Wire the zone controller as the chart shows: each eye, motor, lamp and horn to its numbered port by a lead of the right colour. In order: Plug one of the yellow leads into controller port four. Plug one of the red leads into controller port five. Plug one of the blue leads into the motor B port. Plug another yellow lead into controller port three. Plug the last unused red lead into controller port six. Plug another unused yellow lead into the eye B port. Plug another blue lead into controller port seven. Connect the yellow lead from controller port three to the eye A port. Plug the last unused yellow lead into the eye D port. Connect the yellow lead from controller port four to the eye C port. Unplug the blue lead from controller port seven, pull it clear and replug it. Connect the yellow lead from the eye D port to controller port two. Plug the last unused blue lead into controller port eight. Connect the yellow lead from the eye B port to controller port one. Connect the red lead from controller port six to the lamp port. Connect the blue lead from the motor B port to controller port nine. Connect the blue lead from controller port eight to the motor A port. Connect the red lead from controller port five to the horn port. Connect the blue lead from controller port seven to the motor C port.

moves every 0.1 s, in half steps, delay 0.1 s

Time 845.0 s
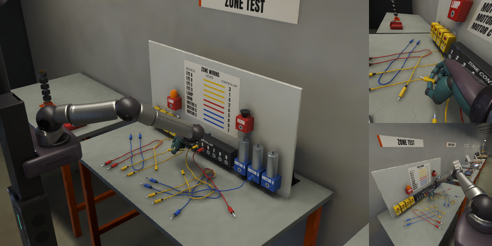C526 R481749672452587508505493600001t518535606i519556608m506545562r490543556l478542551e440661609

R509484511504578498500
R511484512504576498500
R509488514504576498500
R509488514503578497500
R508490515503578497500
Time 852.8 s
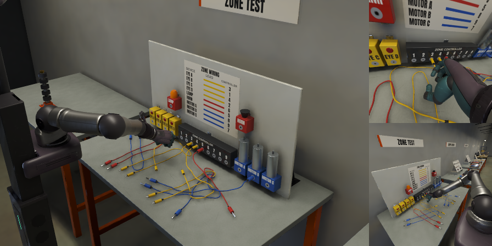C526 R468748688496587549595488529013t517527606i517567608m506543574r490540566l479539560e428662578

R444496488499420504500
R444498490499422504500
R446498492497422503500
R446498492497422503500
R444500493496420502500
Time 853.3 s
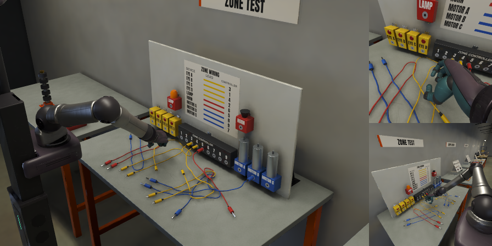C526 R457748686471588539569491572013t517527606i517567608m506543574r490540566l479539560e427647585

R443502492495420503500e519472565
R442504493495420503500e522482568
R439504494496422502500
R439506494494422500500
R437506492496422499500
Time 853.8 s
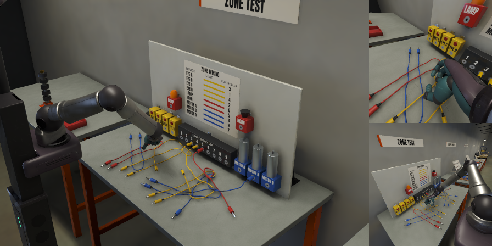C526 R443749684454588512514495599013t517527606i517567608m506543574r490540566l479539560e431644597

R436508494496422499500
R433510494496422499500
R430512494496422499500
R427514494496422499500
R423516493496422499500
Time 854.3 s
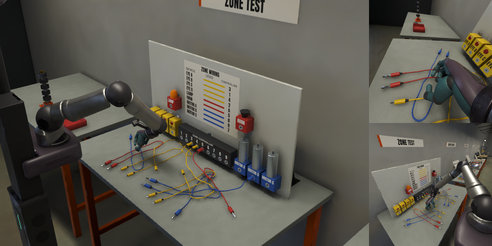C526 R430751681456589486464497593013t517527606i517567608m506543574r490540566l479539560e435646611

R422520492496424499500
R427530491497434497500
R439540491497450497500
R458532492499470499500
R477518496
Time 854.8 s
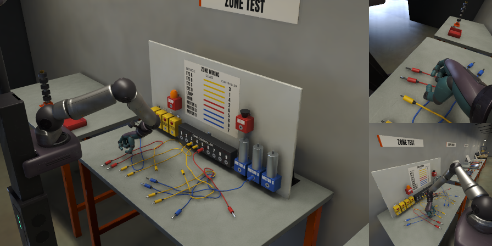C526 R417757679469588465426500567013t517527606i517567608m506543574r490540566l479539560e437649624

hold
hold
hold
R470492500504500501500t499494500i499506500
R442484502511500502500t498486506i498517508
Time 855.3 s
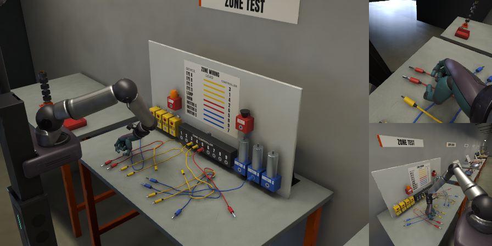C526 R414758679470588464423500564015t517525606i517568608m506543574r490540566l479539560e438649625

R416476501526502507500t499483514i498522518
R409478500538502512500t500483516
R416488498538502512500t502489510i500506506
R431502500529502510500t501495504
R456506501
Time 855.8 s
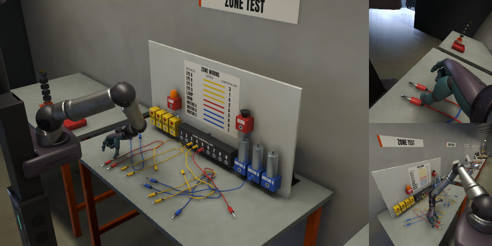C526 R397755680464592483424482563048t517504624i515590625m506543574r490540566l479539560e437650613

R477506501t498500500
hold
R496502499
hold
R499502499
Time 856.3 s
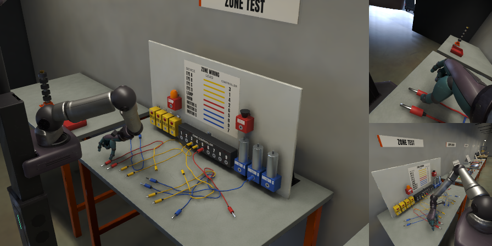C526 R395756680463592486425479563048t515504624i515590625m506543574r490540566l479539560e438652612

hold
R499502499
R499508499
R499516499
R499524499
R499528499
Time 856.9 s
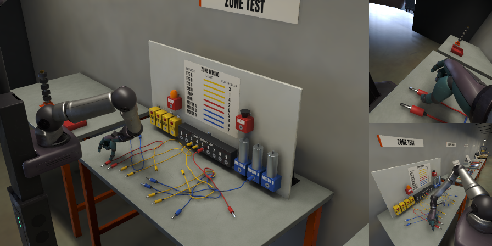C526 R395758680463592486425479563048t515504624i515590625m506543574r490540566l479539560e439654612

R499530499
R497530500
R491522508
R481512515
R473504521
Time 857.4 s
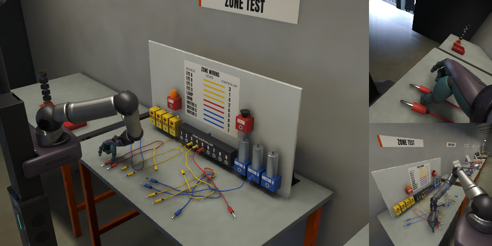C526 R394764681463592486425479563049t516502624i515590625m506543574r490540566l479539560e440658614

R469500523t498502501
R477478517
R489458509t498504499i500497496
R507448501497500500500t501509493i501488482
R521456495493498499500t501512484i501489483
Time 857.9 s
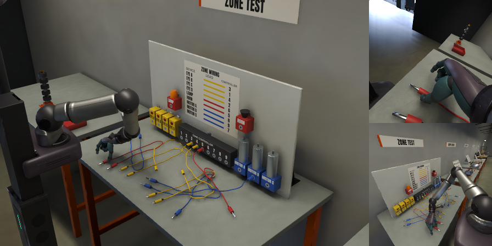C526 R390760684463592486425480563045t515505624i515587622m506543574r490540566l479539560e439654616

R535474494490498496500t500509485i501491489
R546488493487496497500t500508490i501490498
R550498491486496495500t501509496i501495500
R553504491484496494500t501507499i501495500
R552506493484498494500t500503499i500497500
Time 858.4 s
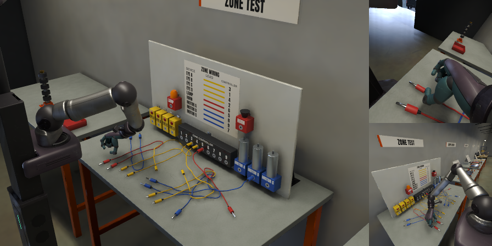C526 R399756683466591478423487563020t517522607i517571608m506543574r490540566l479539560e438649620

R552508493483498495500
R553508491483498495500i500498500
R552508490486496495500t500503500
R548506492488498495500t501500500
R541506493490498496500t501503499i501496498m500500499r500500499l500500499
